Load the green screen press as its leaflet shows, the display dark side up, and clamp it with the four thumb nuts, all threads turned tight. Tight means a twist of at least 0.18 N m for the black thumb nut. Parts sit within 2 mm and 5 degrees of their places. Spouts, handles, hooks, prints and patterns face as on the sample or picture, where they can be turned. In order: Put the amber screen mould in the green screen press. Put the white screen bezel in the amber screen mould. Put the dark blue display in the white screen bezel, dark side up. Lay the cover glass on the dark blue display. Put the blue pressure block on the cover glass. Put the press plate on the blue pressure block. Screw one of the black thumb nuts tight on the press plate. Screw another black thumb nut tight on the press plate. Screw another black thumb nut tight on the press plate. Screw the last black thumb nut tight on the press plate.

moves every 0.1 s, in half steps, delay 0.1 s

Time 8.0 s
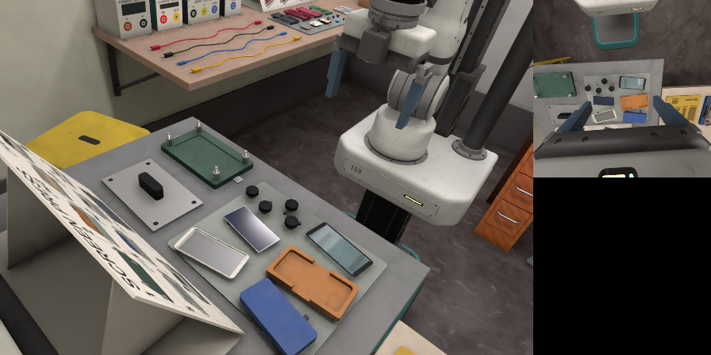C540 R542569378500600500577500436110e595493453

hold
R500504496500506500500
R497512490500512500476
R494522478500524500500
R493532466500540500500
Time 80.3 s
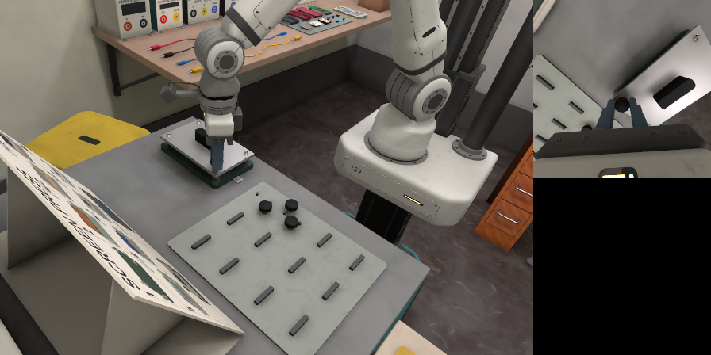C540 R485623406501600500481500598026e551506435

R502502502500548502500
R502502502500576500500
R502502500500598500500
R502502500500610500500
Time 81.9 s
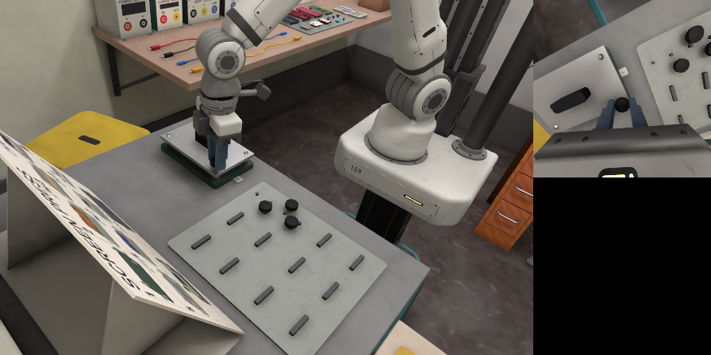C540 R485623406500600500539499408026e551506436

R498502500500612500500
R498502500500610500500
R498502502500610500500
R498502502500610500500
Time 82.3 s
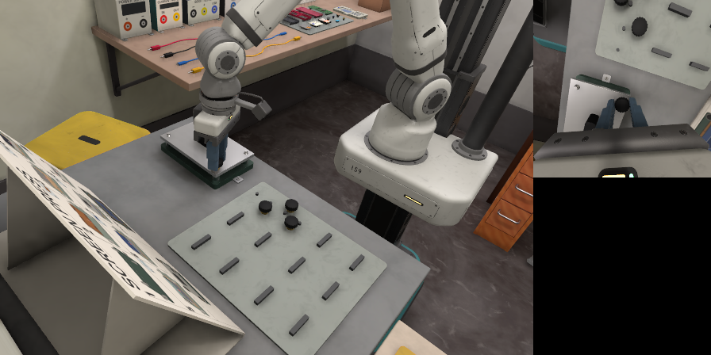C540 R485623406500600500458500409026e551506435

R498502502500610500500
R498502502500612500500
R498502502500612500500
R500502502500610500500
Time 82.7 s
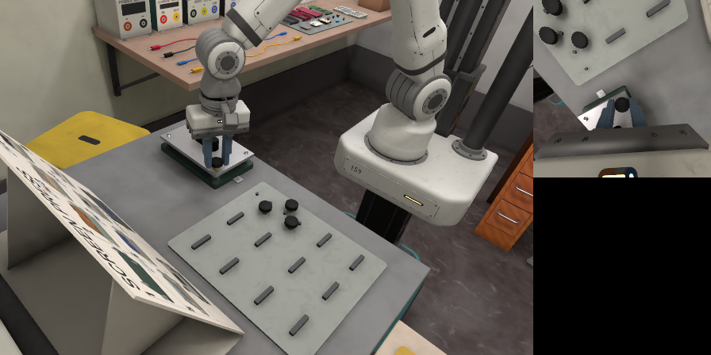C540 R485623406500600500405500470026e551506435

R500502502500610500500
R500502502500610500500
R500502502500608500500
R500502502500588500500
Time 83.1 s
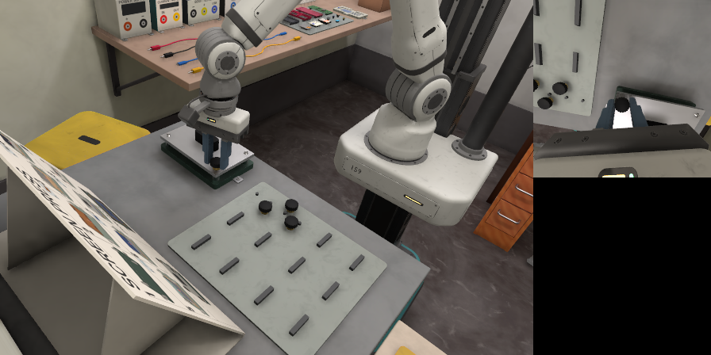C540 R485623406500600500413500550026e551506435

R500502502500562500500
R500502502500534500500
hold
R500502502500502500500
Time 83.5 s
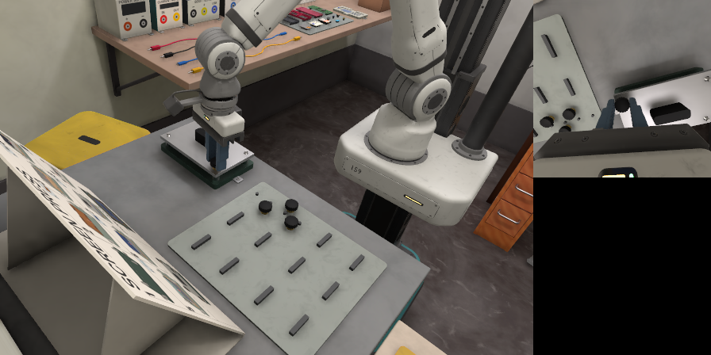C540 R485623406500600500439500579026e551506435

hold
R500500500
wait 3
R500500500500502500510
R500502502500500500507
R500502502500480500500
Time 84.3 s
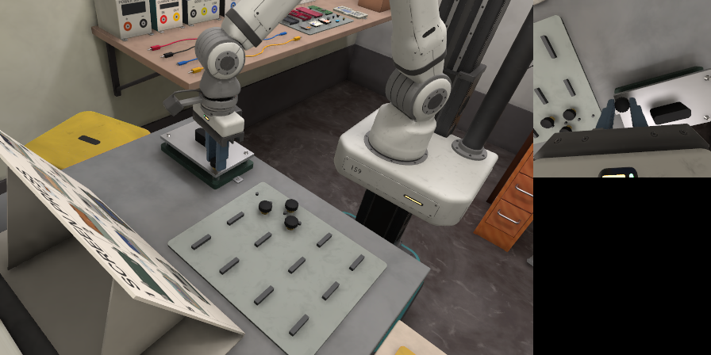C540 R485623406500600500440500580026e551506435

R500500500500456500500
R500500500500428500500
R500500500500408500500
R500500500500400500500
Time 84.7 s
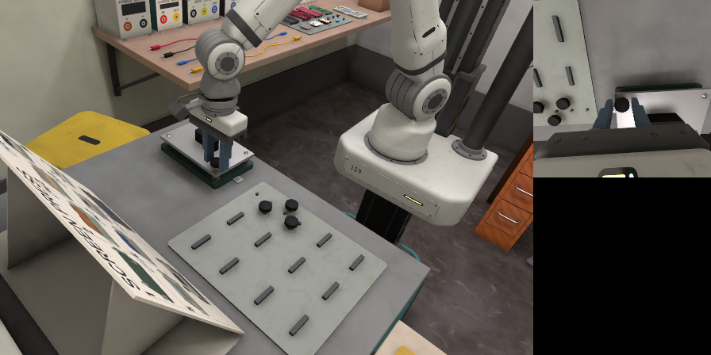C540 R485623406500600500418500557033e551506435

R500500500500396500500
R500500500500396500500
R500500500500398500500
R502498500500398500500
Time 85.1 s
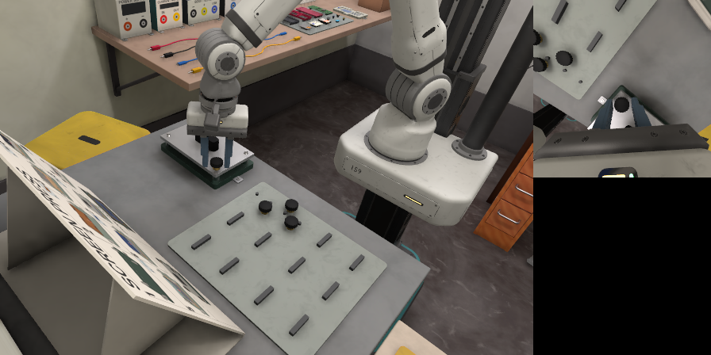C540 R485623406500600500401500484033e551506435

R502498500500396500500
R500500500500396500500
R498500500502396500500
R500500500502398500500
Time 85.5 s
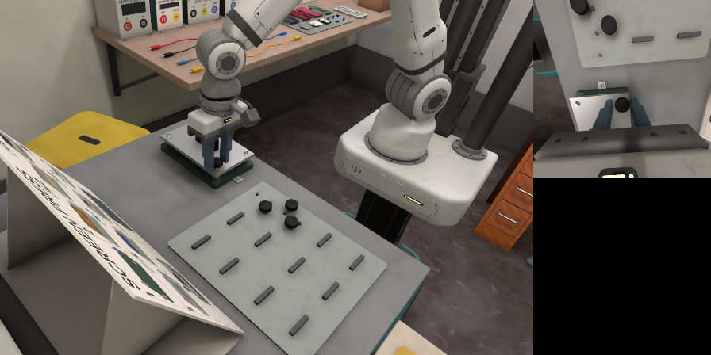C540 R485623406500600499441499419033e551506435

R500500500500398500500
R500500500500396500500
R500500500500396500500
R500500500500396500500
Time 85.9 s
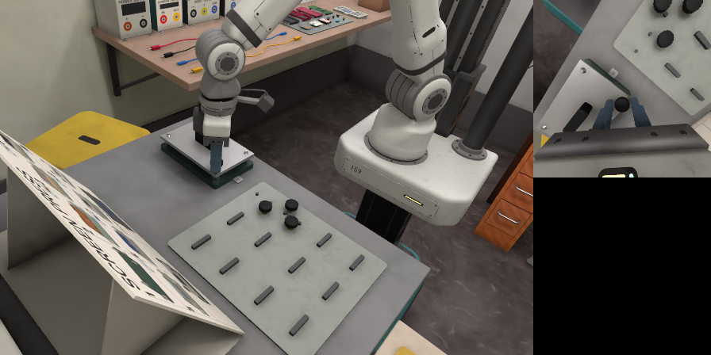C540 R485623406500600500515500401033e551506435

R500498502500398500500
R500498500500398500500
R500500500500396500500
R500500500500396500500
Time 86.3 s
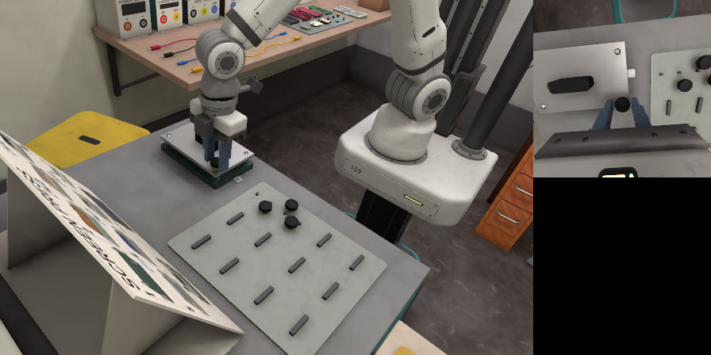C540 R485623406500600499580500440033e551506435

R500500500500398500500
R500500500500398500500
R500500500500396500500
R500500500500396502500
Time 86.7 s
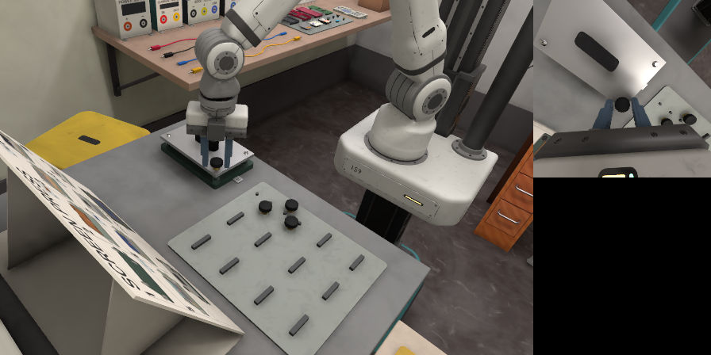C540 R485623406500600499599500514033e550506435

R502500500500396502500
R502500500500396500500
R500498500500398500500
R498500500500398500500
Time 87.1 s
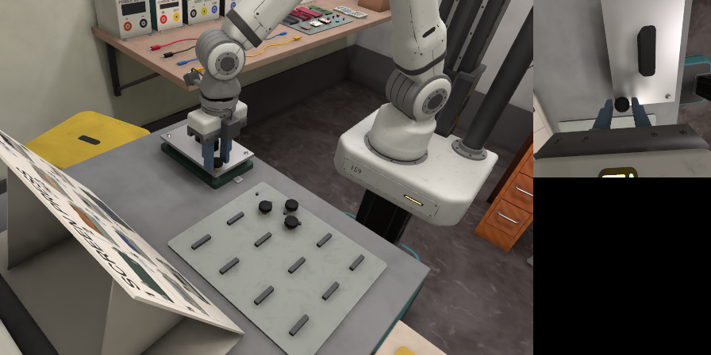C540 R485623406500600499560500580033e551506435

R500500500500400500500
R500500500500418500500
R500498502500442500485
R500498502500470500500
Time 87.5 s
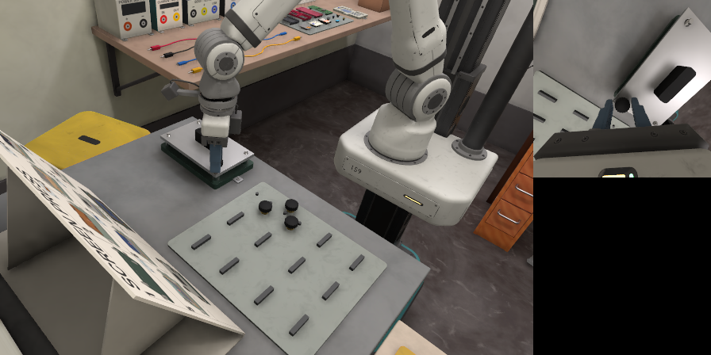C540 R485623406501600500493500600033e550506435

R500500500500498500500
R500500500500526500500
R500500500500548500500
R500500500500576500500
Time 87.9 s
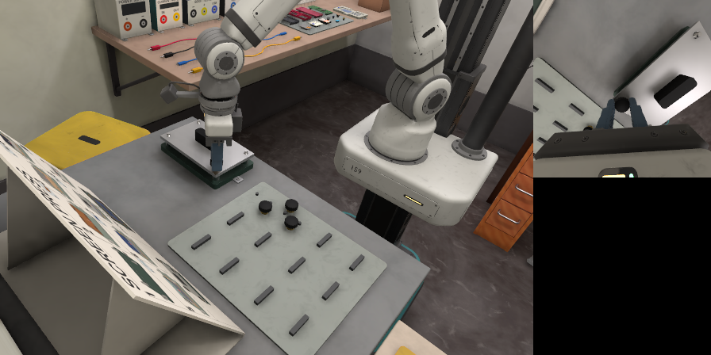C540 R485623406501600500488500599025e550506435

R500500500500600500500
R500500500500608500500
R500500500500610500500
R500500500500610500500
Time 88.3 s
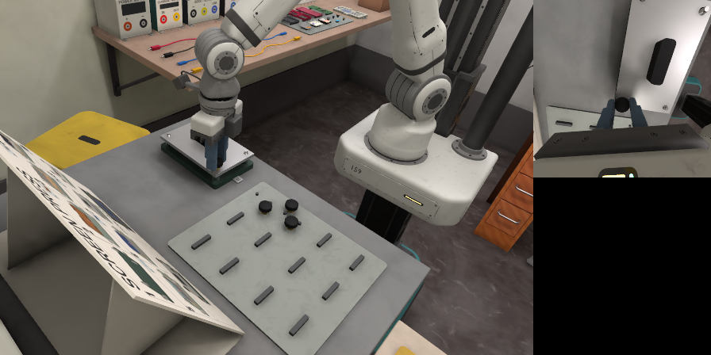C540 R485623406500600500553500585025e550506435

R500500500500610500500
R500500500500610500500
R500500500500610500500
R500500500500610500500
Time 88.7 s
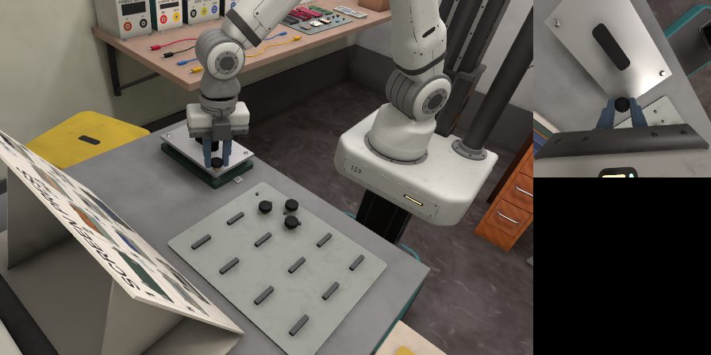C540 R485623406500600499598500517025e551506435

R500500500500610500500
R500500500500610500500
R500500500500610500500
R500502500500610500500
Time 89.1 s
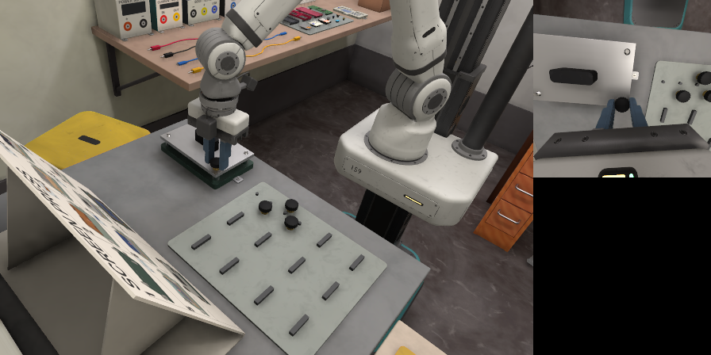C540 R485623406500600500579500439025e551506435

R500502500500610500500
R500502500500612500500
R500502500500612500500
R500502500500610500500
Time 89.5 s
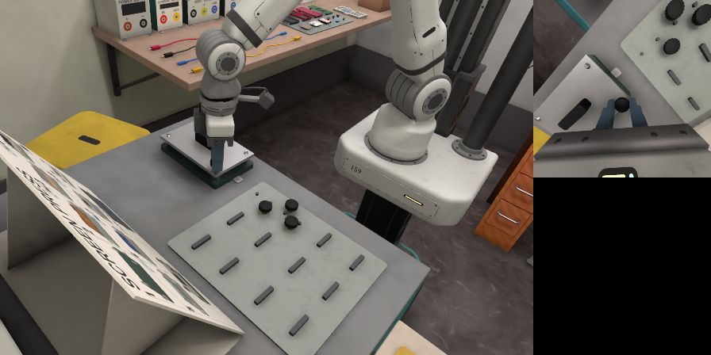C540 R485623406500600500508500400025e551506435

R500502500500610500500
R500502500500610500500
R500502500500610500500
R500502500500610500500
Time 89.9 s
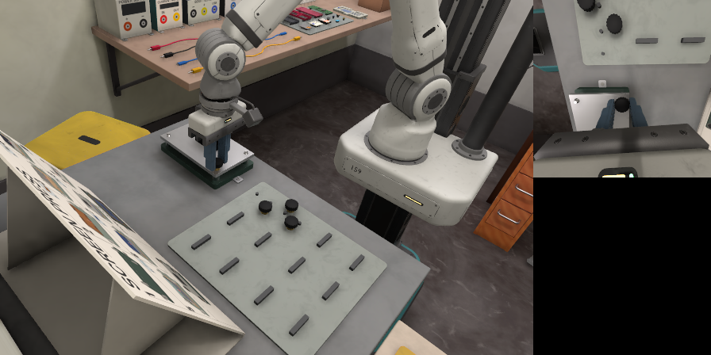C540 R485623406500600500431500427025e551506435

R500502500500610500500
R500502500500610500500
R500502500500610500500
R500502500500610500500
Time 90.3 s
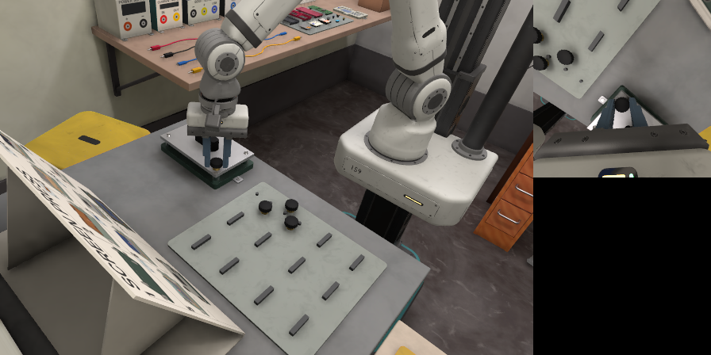C540 R485623406500600500400500502025e550506435

R500502500500606500500
R500502500500588500500
R500502500500564500500
R500502500500534500500
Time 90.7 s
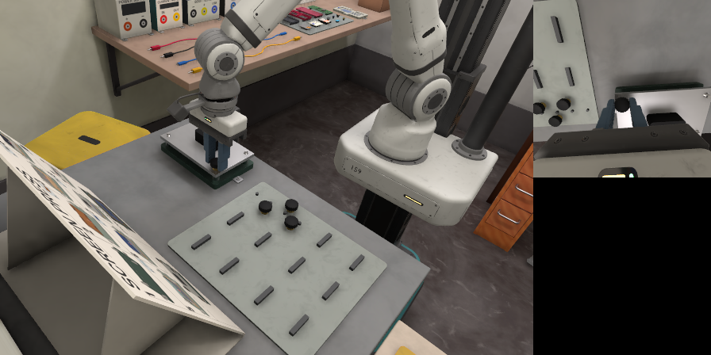C540 R485623406500600500429500570025e550506435

hold
hold
R500500500500502500510
R500500500500500500507
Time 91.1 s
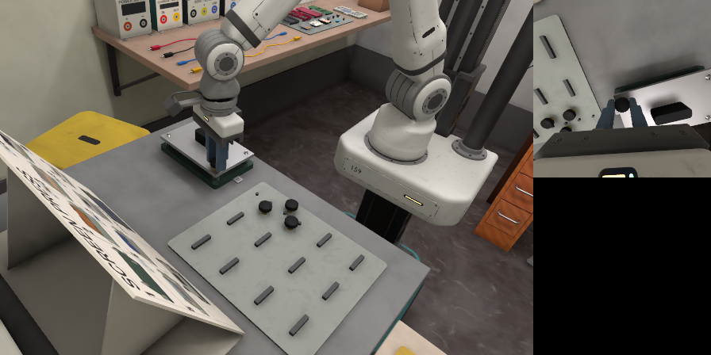C540 R485623406501600500440500580025e550506435

R500500500500480500500
R500500500500456500500
R500500500500428500500
R500500500500406500500
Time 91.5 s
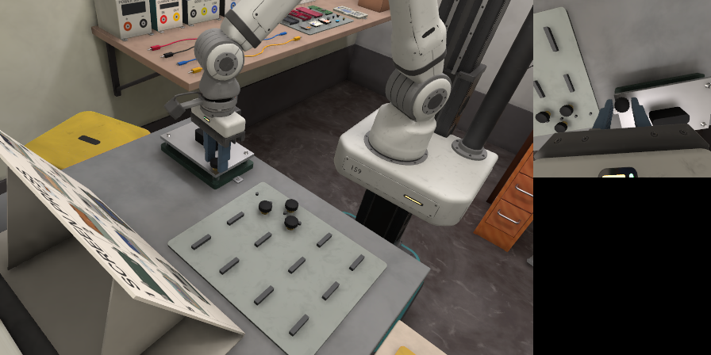C540 R485623406501600500429500570032e550506435

R500500500500398500500
R500500500500398500500
R500500502500396500500
R500500502500396500500
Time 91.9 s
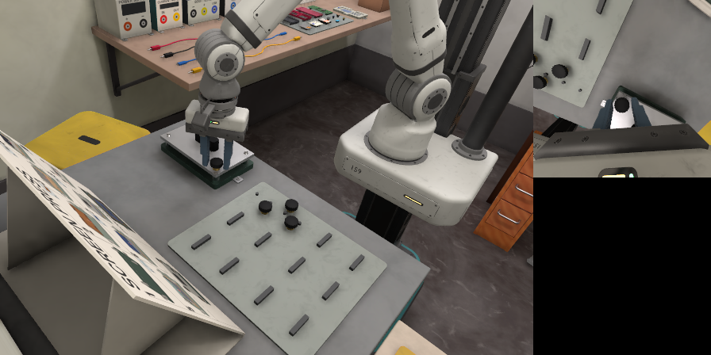C540 R485623406500600500400500504032e550506435

R500500500500398500500
R500500500500398500500
R500500500500396500500
R500498500500396500500
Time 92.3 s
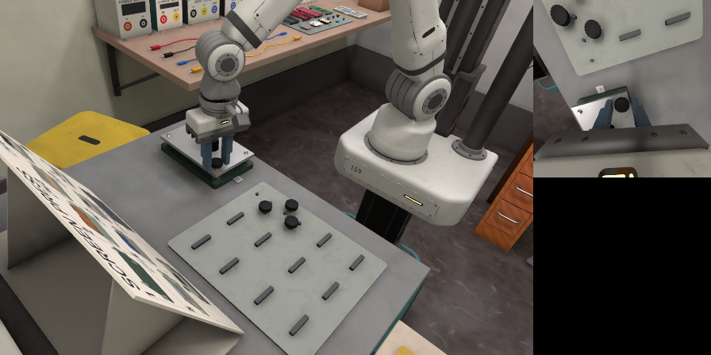C540 R485624406500600500426500433032e550506435

R500498500500396500500
R500500500500396500500
R500500500500398500500
R500500500500398500500
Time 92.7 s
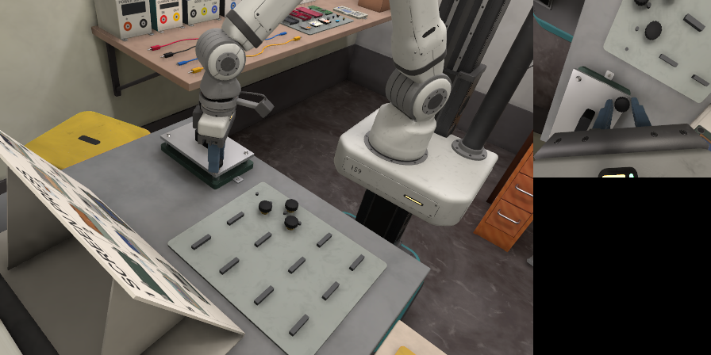C540 R485623406499600500496500400032e551506435

R500500500500396500500
R500500500502396500500
R500500500502396500500
R502500500500396500500
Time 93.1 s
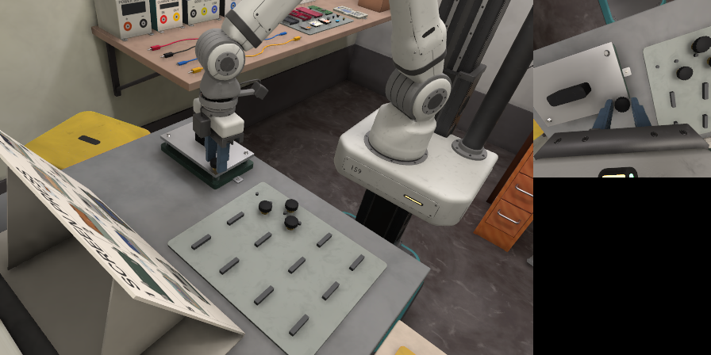C540 R485623406500600500567500426032e550506435

R500500500500398500500
R500498500500398500500
R500498500500396500500
R500500502500396500500
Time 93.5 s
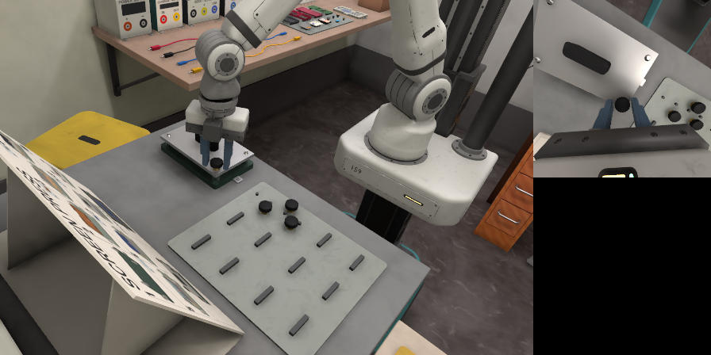C540 R485623406500600500600500494032e550506435

R500500502500396500500
R500500500500396500500
R500500500500398500500
R500500500500398500500
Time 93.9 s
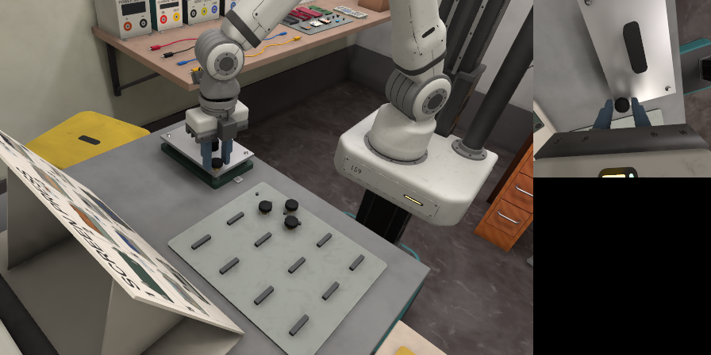C540 R485623406500600500574500567032e550506435

R500500500500396500500
R500500500500400500500
R500500500500418500500
R500498500500442500485
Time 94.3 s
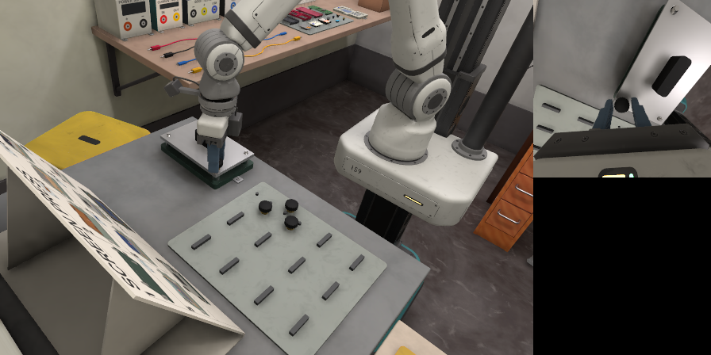C540 R485623406501600500507500600032e550506435

R502498500500470500500
R500500500500498500500
R500500500500526500500
R500500500500548500500
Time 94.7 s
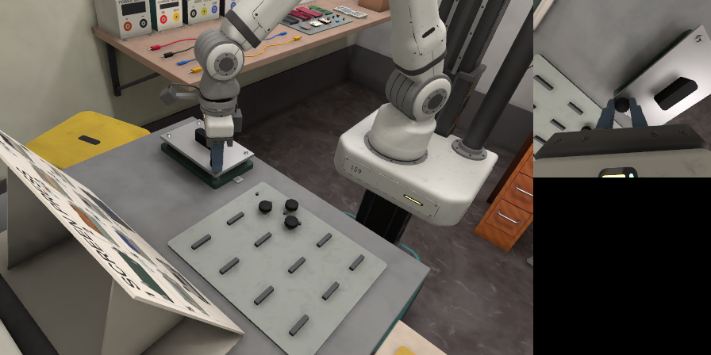C540 R485623406501600500482500598025e550506435

R500500500500576500500
R500500500500600502500
R500500500500608502500
R500500500500610500500
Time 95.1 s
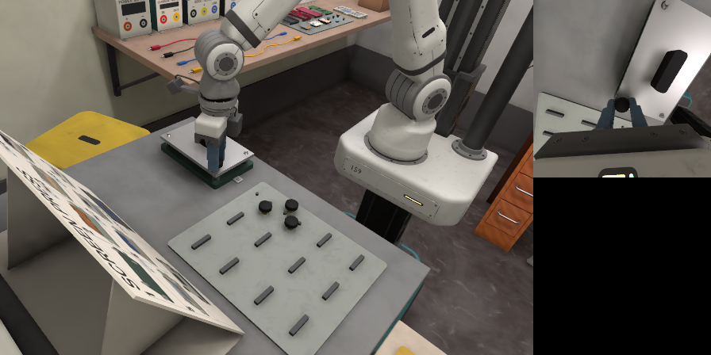C540 R485623406501600500535500594025e550506435

R500500500500610500500
R500500500500610502500
R500500500500610502500
R500500500500610500500
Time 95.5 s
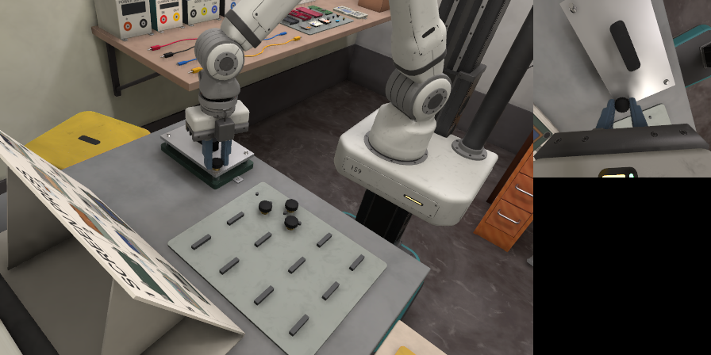C540 R485623406500600500593500537025e550506435

R500500500500610500500
R500500500500610500500
R500500500500610500500
R500500500500610500500
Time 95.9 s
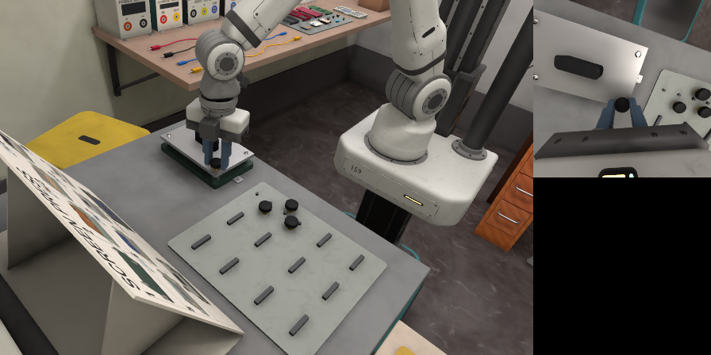C540 R485623406500600499590499456025e550506435

R500500500500610500500
R500500500500610500500
R498500500500610500500
R498500500500610500500
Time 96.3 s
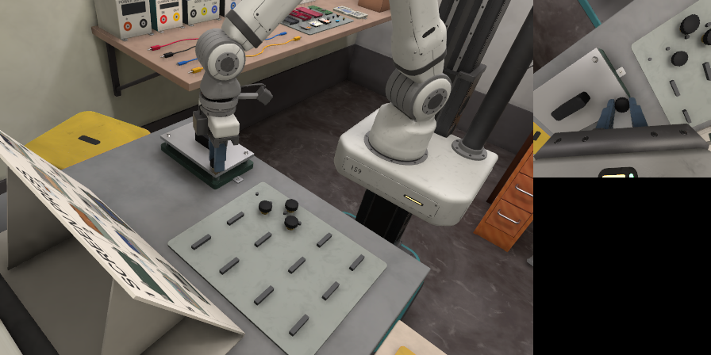C540 R485623406500600499528499404025e550506435

R498500500500610500500
R498500500500612500500
R498500500500612500500
R498500500500610500500
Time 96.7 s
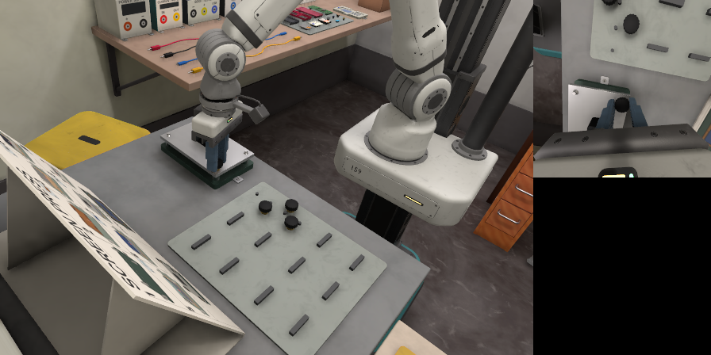C540 R485624406500600500448500415025e550506435

R500500500500610500500
R500500500500610500500
R500500502500610500500
R500500502500610500500
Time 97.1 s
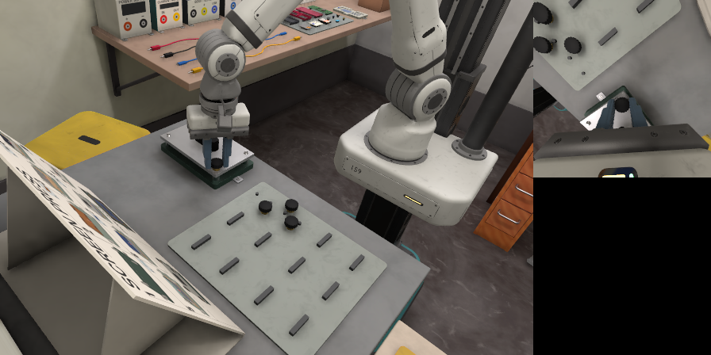C540 R485624406500600500402500481025e550506435

R500500502500610500500
R500500502500606500500
R500500502500588500500
R500500500500564500500
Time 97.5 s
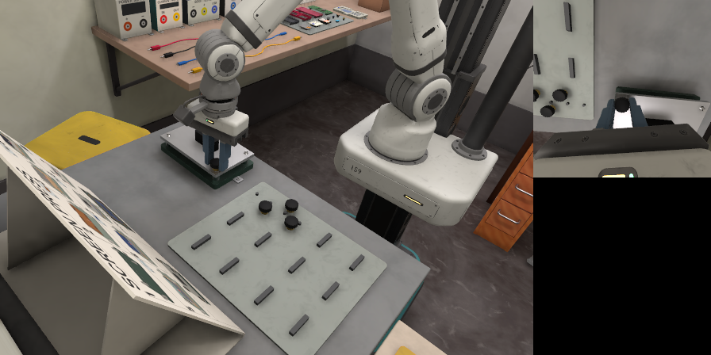C540 R485624406500600500419500559025e550506435

R500500500500534500500
hold
hold
R500500500500502500510
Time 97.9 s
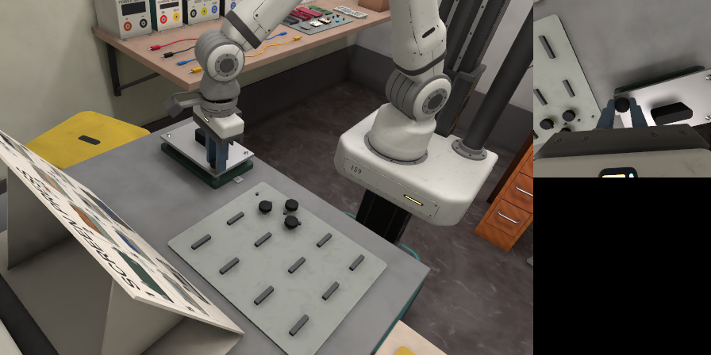C540 R485624406500600500440500580025e550506435

R500500500500500500507
R500500500500480500500
R500500500500456500500
R500500500500428500500
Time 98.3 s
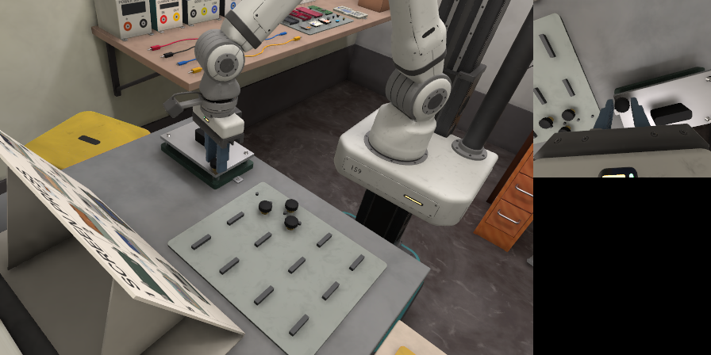C540 R485624406500600500436500577032e550506435

R500500502500406500500
R500500502500398500500
R500500500500398500500
R500500500500398500500
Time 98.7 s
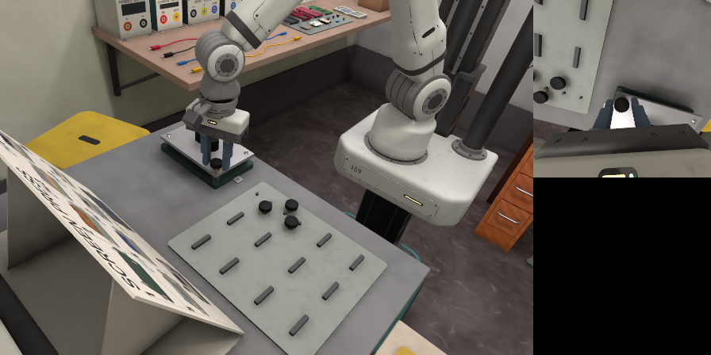C540 R485624406500600500403500523032e550506435

R500500500500396500500
R500498500500396500500
R500498500500396500500
R500500500500396500500
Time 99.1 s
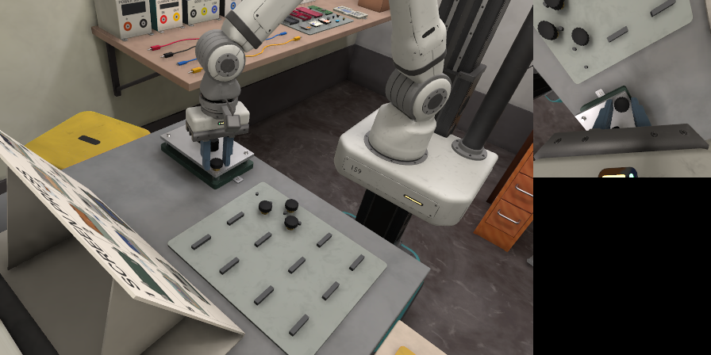C540 R485624406500600500415500448032e550506435

R500500500500396500500
R500500500500398500500
R500500500502398500500
R500500500502396500500
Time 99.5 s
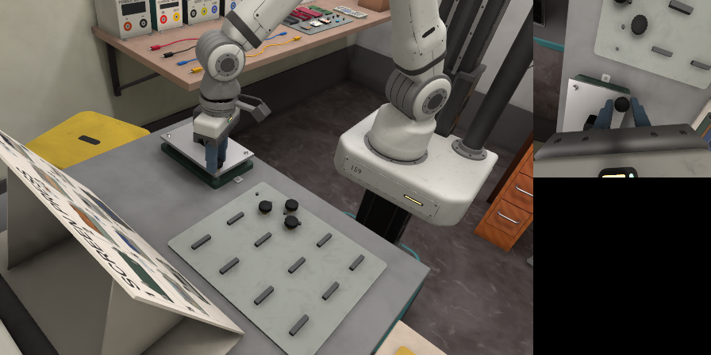C540 R485624406500600499476499403032e550506435

R502500500500396500500
R502500500500396500500
R500498500500396500500
R500500500500396500500
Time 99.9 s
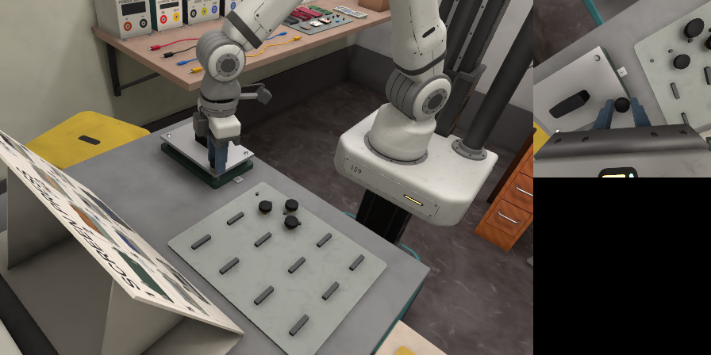C540 R485624406500600500552500414032e550506435

R500500500500398500500
R500500500500398500500
R500500500500396500500
R500500502502396500500
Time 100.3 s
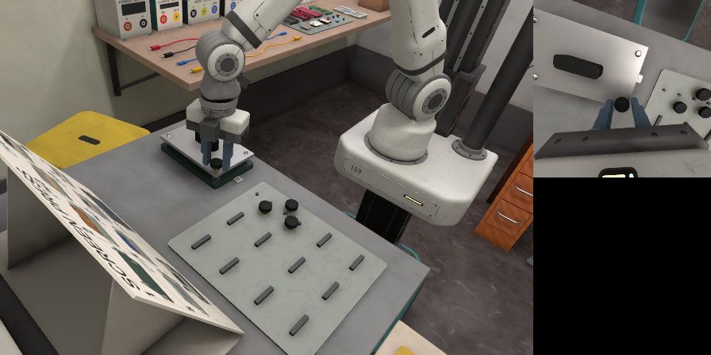C540 R485624406500600499597500475032e550506435

R500498500502396500500
R500498500500396500500
R500500500498398500500
R500500500500398500500
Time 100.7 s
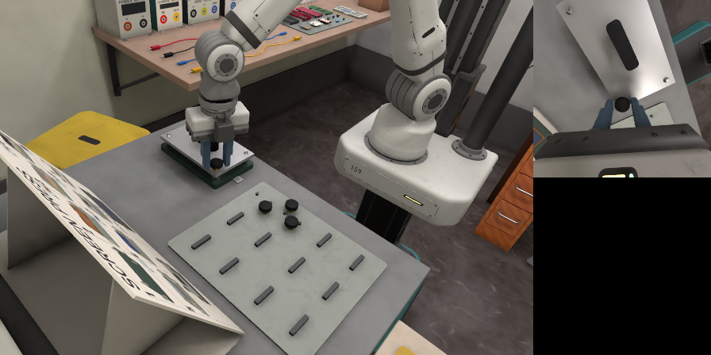C540 R485624406500600500586500551032e550506435

R500500500500396500500
R500500500500396500500
R500500502500400500500
R500500500500418500500
